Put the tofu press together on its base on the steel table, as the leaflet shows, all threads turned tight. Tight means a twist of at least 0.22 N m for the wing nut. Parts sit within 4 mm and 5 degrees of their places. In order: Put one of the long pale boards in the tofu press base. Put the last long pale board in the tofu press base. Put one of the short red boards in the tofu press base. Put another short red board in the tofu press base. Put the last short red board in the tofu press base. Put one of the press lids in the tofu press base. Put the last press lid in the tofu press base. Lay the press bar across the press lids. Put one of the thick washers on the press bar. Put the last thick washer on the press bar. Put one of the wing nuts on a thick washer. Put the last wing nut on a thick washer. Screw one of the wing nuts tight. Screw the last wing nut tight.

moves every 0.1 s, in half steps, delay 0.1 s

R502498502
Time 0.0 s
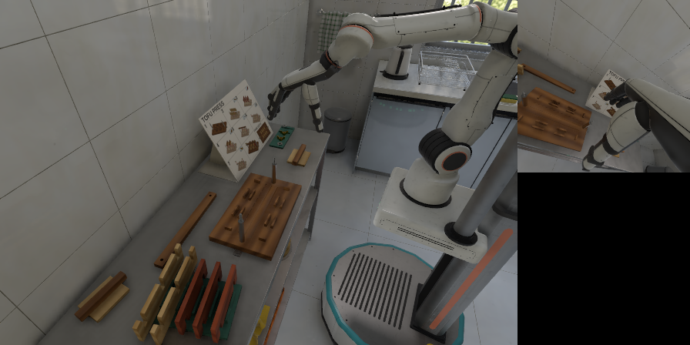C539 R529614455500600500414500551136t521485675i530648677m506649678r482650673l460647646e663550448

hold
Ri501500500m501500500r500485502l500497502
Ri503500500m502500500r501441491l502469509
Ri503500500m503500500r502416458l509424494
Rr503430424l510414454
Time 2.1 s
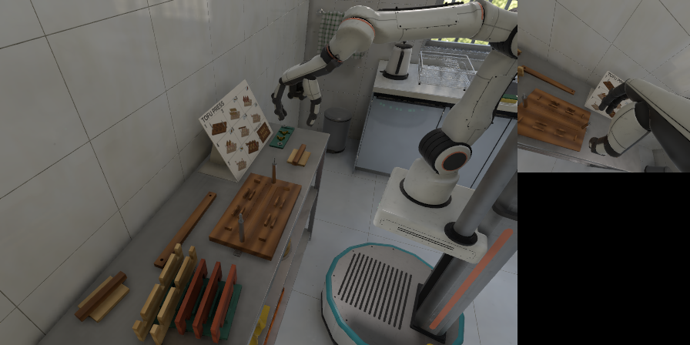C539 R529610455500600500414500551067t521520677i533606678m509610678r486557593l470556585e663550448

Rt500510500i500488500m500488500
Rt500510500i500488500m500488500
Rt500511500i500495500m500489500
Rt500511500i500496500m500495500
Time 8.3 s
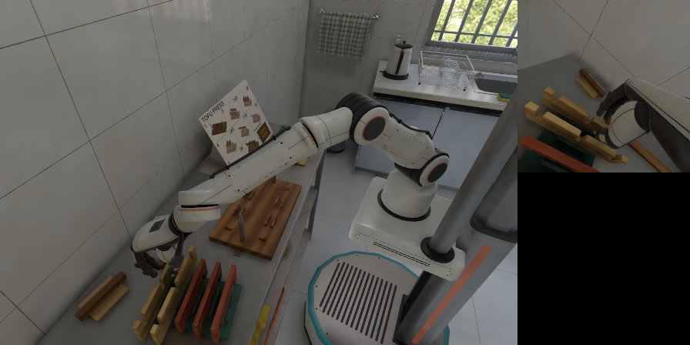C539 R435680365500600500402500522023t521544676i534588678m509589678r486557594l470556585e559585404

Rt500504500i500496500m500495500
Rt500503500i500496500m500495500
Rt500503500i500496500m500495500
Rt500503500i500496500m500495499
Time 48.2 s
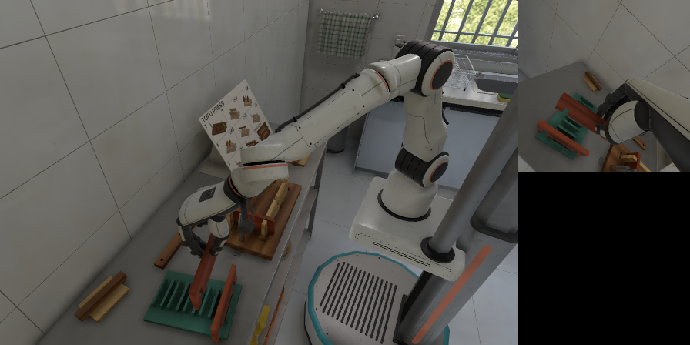C539 R470648363500600500401500513006t522552676i534579678m509579678r486558582l469558574e590559412

R524482575500464498500t503532487r500502498l500501499
R525494577498464498500
R527496576498464498500
R526498574498466500500
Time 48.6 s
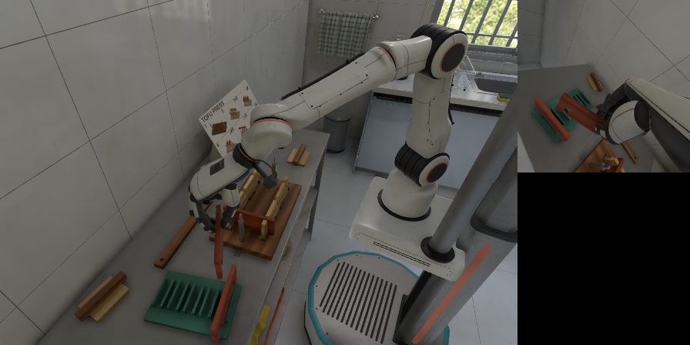C539 R475644379500600500401500486006t522552676i534579678m509579678r486560580l469560572e600553423

R524498571498468500500r500502499
R524498571500468498500
R523498569500468498500
R523498569500468498500
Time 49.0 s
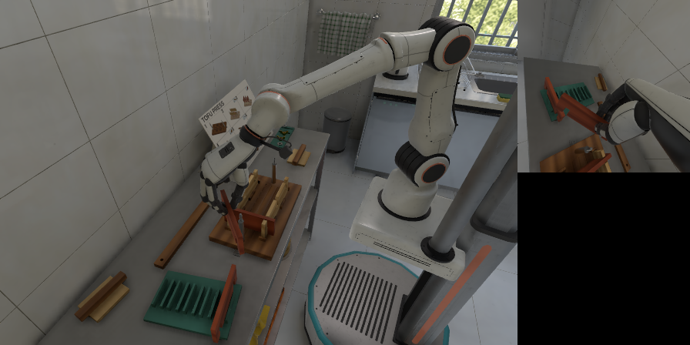C539 R480644394500600500408500462006t522552676i534579678m509579678r486561579l469560572e606551429

R524498575500466498500
R527498576500464498500
R527500578498462498500
R527500576498464498500
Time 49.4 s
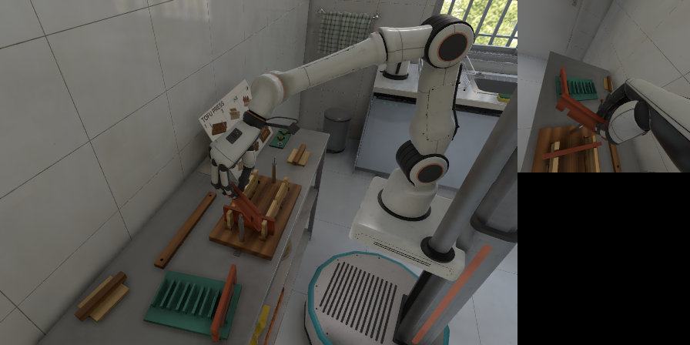C539 R485643410499600500421499439006t522552676i534579678m509579678r486561579l469560572e608550433

R527500576500464498500
R527498576501464496500
R527500578501464496500
R526508574499464496500
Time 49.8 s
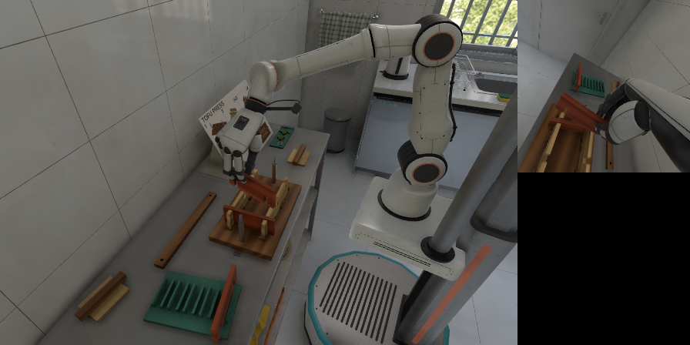C539 R490643426498600500441499420006t522552676i534579678m509579678r486561579l469560572e604551437

R526520570499466496500
R521540559501472496500
R515558538501482496500
R510560520501490496500
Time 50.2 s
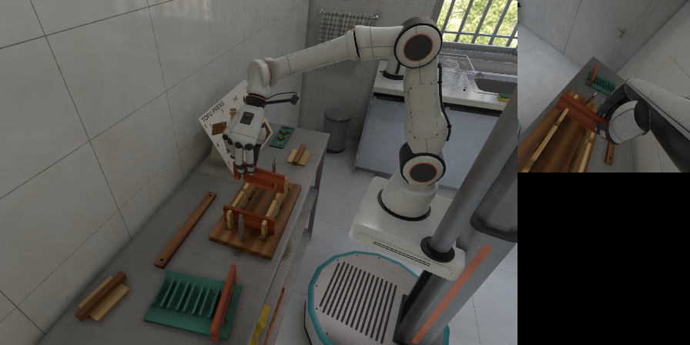C539 R494649440498600499460499408006t522552676i534579678m509579678r486561579l469560572e598553442

R506548509
R505528503
hold
hold
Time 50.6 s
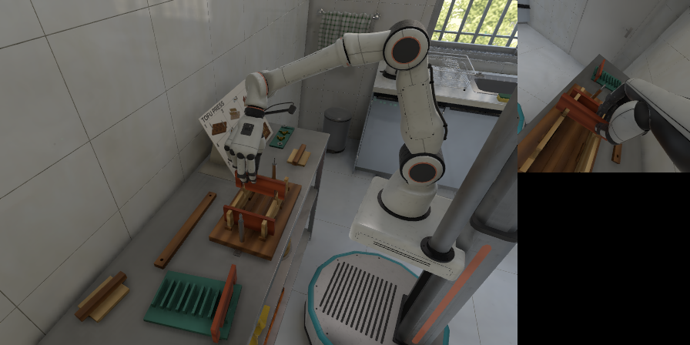C539 R495659442500600499463499407006t522552676i534579678m509579678r486561579l469560572e593556444

hold
hold
R502500502500498502500
R500504502499496504500
R503508504497496505500
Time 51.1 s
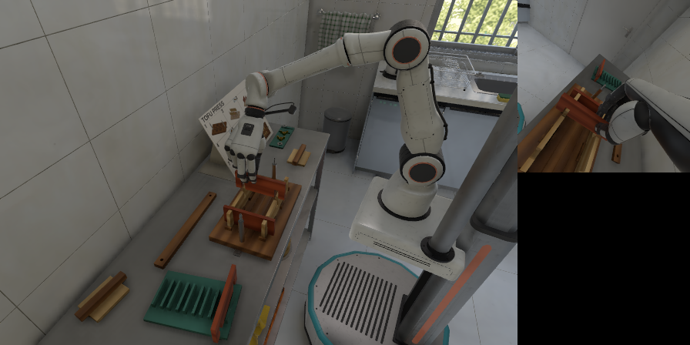C539 R495659442499600500463499407006t522552676i534579678m509579678r486561579l469560572e593556444

R502508502
R502508502
R502510500
R502510502t502532488m499482491
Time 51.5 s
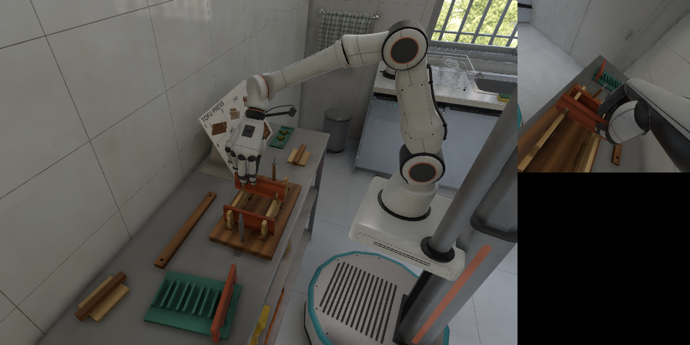C539 R494661442498600498465497406006t522552676i534579678m509579678r486561579l469560572e592556445

R502508500
R504508499
R504508499
R502508502
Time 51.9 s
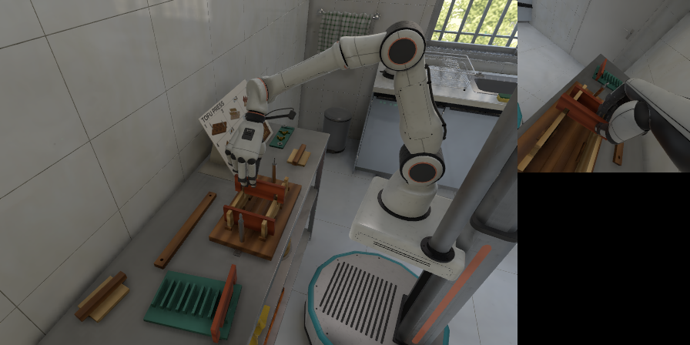C539 R494663442498600498465498406006t522552676i534579678m509579678r486561579l469560572e591556445

R502508502
R504508501
R504508499
R502508500
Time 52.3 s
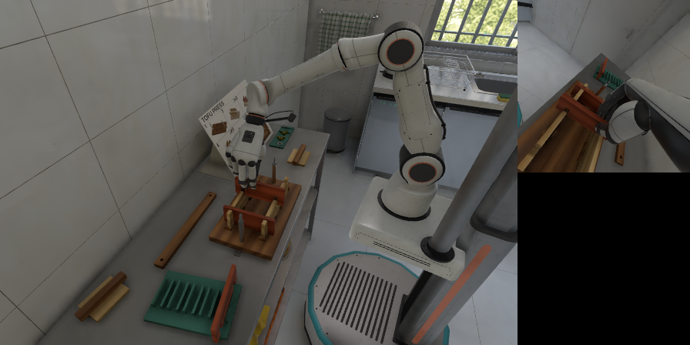C539 R494666442498600498465497406006t522552677i534579678m509579678r486561579l469560572e590557445

R502510500
R502508502
R502508502
R502508502
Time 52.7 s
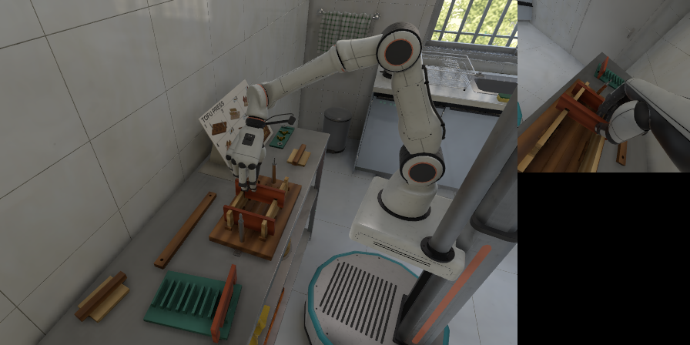C539 R494668442498600498465498406006t522552677i534579678m509579678r486561579l469560572e589557446

R502508500
R502508500
R504508499
R504508501
